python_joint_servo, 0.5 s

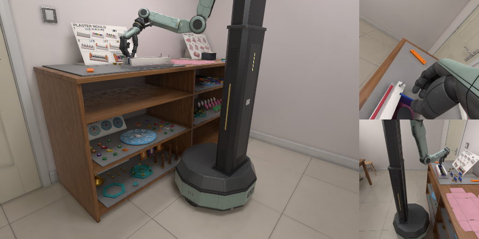R joints -34 11 94 29 -80 -45, 449 381 973, -4 3 -100, 16 99 2, 14, tips 20 40 148, 31 73 150, 8 73 150, -13 48 80. Torso joints 826. Base. Camera -679 1173 1045, 62 -70 -35, -74 -67 2
arm.servo_j([-0.587, 0.190, 1.641, 0.504, -1.390, -0.788])
arm.gripper.move(0.014)
arm.move_thumb(0.020, 0.040, 0.148)
arm.move_index(0.031, 0.073, 0.150)
arm.move_middle(0.008, 0.073, 0.150)
arm.move_ring(-0.013, 0.048, 0.080)
torso.move(0.826)
base.move(0.000, 0.000, 0.000)

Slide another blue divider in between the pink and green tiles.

arm.servo_j([-0.483, 0.135, 1.733, 0.449, -1.301, -0.626])
arm.gripper.move(0.013)
arm.move_thumb(0.019, 0.040, 0.148)
arm.move_index(0.031, 0.074, 0.150)
arm.move_ring(-0.013, 0.048, 0.079)
